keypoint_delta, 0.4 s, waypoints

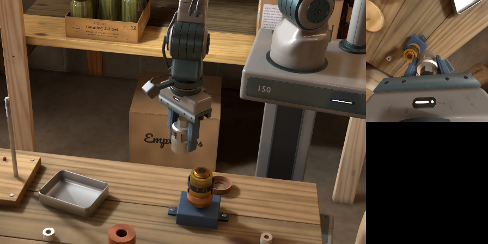R 33 706 1077, 0 100 0, -67 0 74, 46. Base. Camera 879, 3 52 85, 100 -5 0

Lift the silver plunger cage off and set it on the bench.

R449598546486500501516500499 B500500500
